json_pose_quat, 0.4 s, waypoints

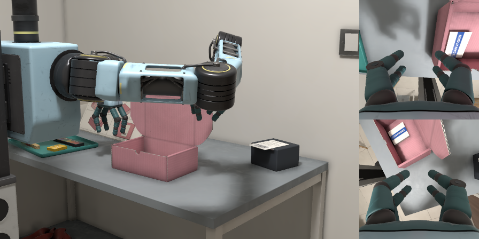R 501 -209 212, 4 39 -92, 93 -36 -11, 35, tips 19 -26 131, 19 25 131, -19 25 131, -19 -25 131. L 442 160 117, 1 -1 -100, 10 -100 1, 60, tips 19 38 131, 19 -37 131, -19 -38 131, -19 38 131. Base. Camera -595 -1122 485, 72 67 -20, 68 -73 0
{"right": {"position": [0.501, -0.209, 0.212], "rotation": [0.154, -0.815, -0.544, -0.128], "gripper": 0.035, "thumb": [0.019, -0.026, 0.131], "index": [0.019, 0.025, 0.131], "middle": [-0.019, 0.025, 0.131], "ring": [-0.019, -0.025, 0.131]}, "left": {"position": [0.442, 0.160, 0.117], "rotation": [0.004, 0.999, 0.048, 0.003], "gripper": 0.060, "thumb": [0.019, 0.038, 0.131], "index": [0.019, -0.037, 0.131], "middle": [-0.019, -0.038, 0.131], "ring": [-0.019, 0.038, 0.131]}, "base": [0.000, 0.000, 0.000]}

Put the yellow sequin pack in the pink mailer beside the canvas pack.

{"right": {"rotation": [0.153, -0.815, -0.544, -0.128], "index": [0.019, 0.026, 0.131], "middle": [-0.019, 0.025, 0.132], "ring": [-0.019, -0.025, 0.132]}, "left": {"position": [0.418, 0.324, 0.096], "rotation": [0.001, 0.998, 0.060, -0.001], "gripper": 0.061, "thumb": [0.019, 0.039, 0.131], "index": [0.019, -0.038, 0.131], "middle": [-0.019, -0.039, 0.131], "ring": [-0.019, 0.039, 0.131]}}
